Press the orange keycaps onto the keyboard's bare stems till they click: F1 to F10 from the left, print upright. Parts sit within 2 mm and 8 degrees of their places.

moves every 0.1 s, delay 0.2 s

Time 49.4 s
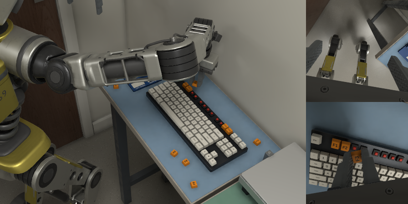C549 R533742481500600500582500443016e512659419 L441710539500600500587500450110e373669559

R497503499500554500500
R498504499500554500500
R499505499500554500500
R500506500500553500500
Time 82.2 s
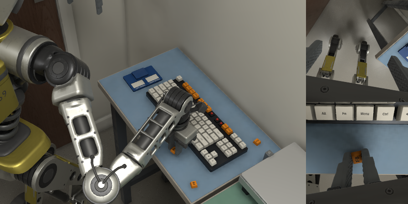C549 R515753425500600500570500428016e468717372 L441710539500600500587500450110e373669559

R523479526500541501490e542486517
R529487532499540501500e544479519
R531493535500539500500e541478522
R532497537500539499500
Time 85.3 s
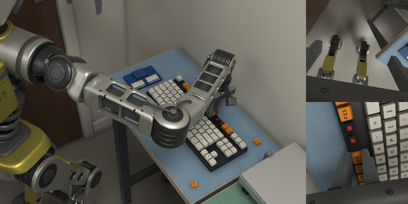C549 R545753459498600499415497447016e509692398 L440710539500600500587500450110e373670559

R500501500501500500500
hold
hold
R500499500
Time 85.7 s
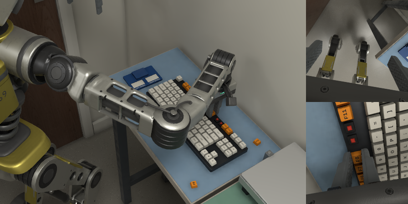C549 R545753458498600499415497447024e509693398 L441710539500600500587500450110e373669559

R500493500500498500500
R500487500500493500500
R498486495500477500500e497502495
R496489487500461500500
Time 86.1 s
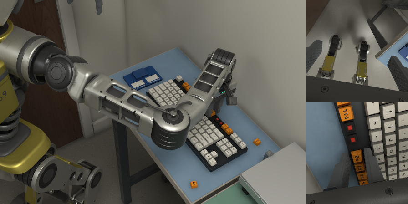C549 R545751458498600499417497445024e508693398 L441710539500600500587500450110e373669559

R494492477500453500500
R492493469500451500500
R489496461500453500500e474526475
R487498457500455500500
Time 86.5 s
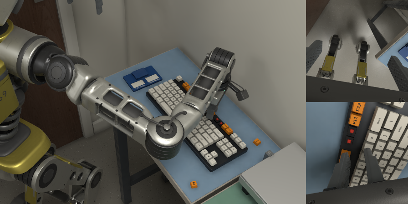C549 R543746451499600498461498408024e505697394 L441710539500600500587500450110e373669559

R487499454500456500500
R487500453500457500500
R486501452500457500500
R486501452500457500500
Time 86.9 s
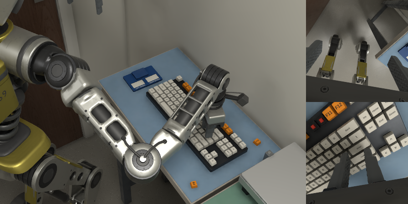C549 R537745432500600499528499404024e492708383 L441710539500600500587500450110e373669559

R487502454499456500500
R488504457499455500500
R489506461500453501500
R491508467500452501500e475503491
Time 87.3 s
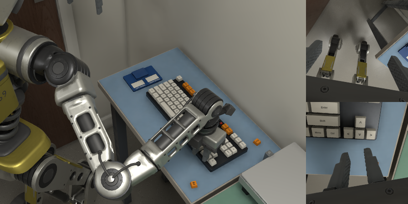C549 R531746411501600499580498441024e476713373 L441710539500600500587500450110e373669559

R494510477500456500500e481504495
R496511487499462500500e489505499
R498509494499473501500e495508502
R500506498500484501500e499507503
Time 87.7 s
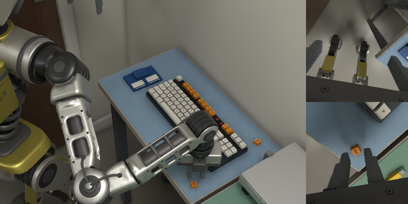C549 R528749399501600500600499503024e465713369 L441710539500600500587500450110e373669559

R500502500500493500500
hold
R500500500
hold
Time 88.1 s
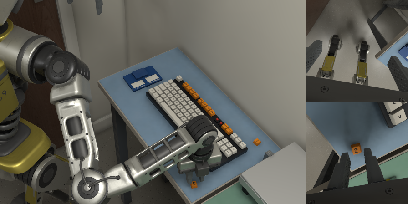C549 R527751398501600500597499525024e463715370 L441710539500600500587500450110e373669559

R500502500
R499508500500500501500
R499514499
R500515499
R500512500
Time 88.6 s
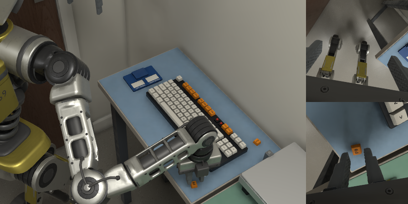C549 R527753398500600500597500525024e463715370 L441710539500600500587500450110e373669559

R500507501
R500503500500500500487
R500501500
hold
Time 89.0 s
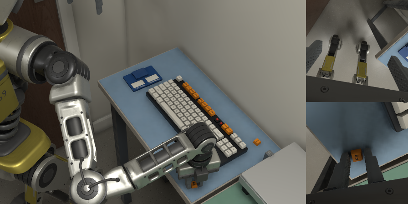C549 R527758398500600500597500525024e462717370 L441710539500600500587500450110e373669559

hold
R500500500
R500492500500500500494
R500483501500503500500
R502474504500518500500
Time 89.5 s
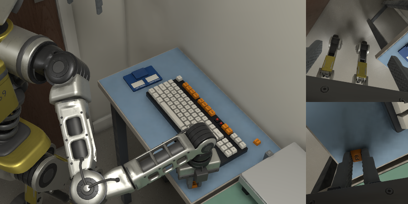C549 R527758398500600500597500525016e462717370 L441710539500600500587500450110e373669559

R503470509500535500500
R507473517500545500500
R510479526500548500490
R513485534500548500500e531498513
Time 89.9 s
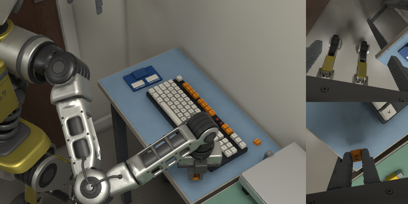C549 R528748400500600500600500497016e466716371 L441710539500600500587500450110e373669559

R515490539500547500500e533494514
R516493542501546500500e533485512
R517496545501545500500e533482514
R517499546500545500500e533483518
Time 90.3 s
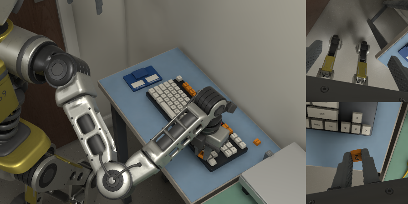C549 R533741413500600499574500433016e479715376 L441710539500600500587500450110e373669559

R518501546500545499500
R517503544501546499500
R515505541501547500500
R514508537501548500500
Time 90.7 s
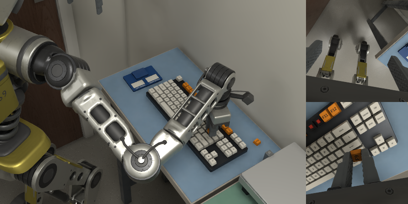C549 R541740433500600499515499401016e494707384 L441710539500600500587500450110e373669559

R512511531501548499500
R508513521500544499500
R505514513500538500500
R503511506501527500500
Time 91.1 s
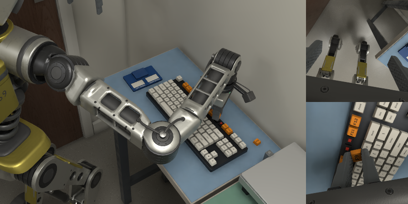C549 R547743450500600500447500415016e504699393 L441710539500600500587500450110e373669559

R501508502501516500500
R500504500500507500500
R500501500500502500500
hold
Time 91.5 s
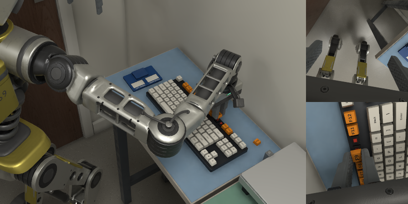C549 R549748453500600500417500445016e506697395 L441710539500600500587500450110e373669559

hold
R499505500501500500500
R499510500
R499511500501501501500
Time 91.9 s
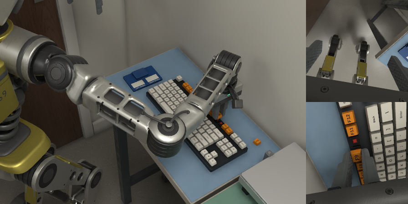C549 R549749453500600500416500446016e506697395 L441710539500600500587500450110e373669559

R500510500
R500511500
R500513500
R500514500
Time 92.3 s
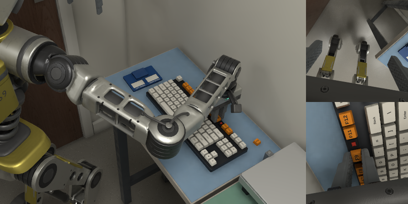C549 R549752453499600502415500447016e506698395 L441710539500600500587500450110e373669559

hold
hold
R500507500
R500502500501500500510
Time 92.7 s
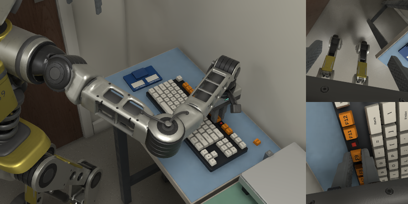C549 R549753453500600501415501447016e506697395 L440710539500600500587500450110e373669559

R500500500501499500508
hold
R500499500500500500500
R500499500500501500500
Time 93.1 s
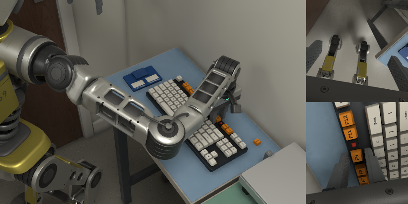C549 R549753453500600501415501447024e505698394 L441710539500600500587500451110e373669559

R500493500500503500500
R502487499500508500500
R510486494500524500500
R521489487500539500500
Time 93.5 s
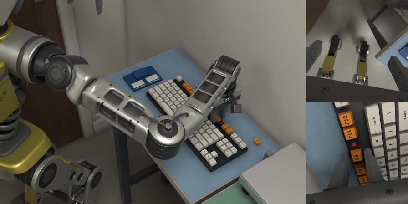C549 R549752453500600502414501448024e505698394 L441710539500600500587500450110e373669559

R533494480500545500500
R541498475500545501500
R544501473500544501500
R542504474499543500500
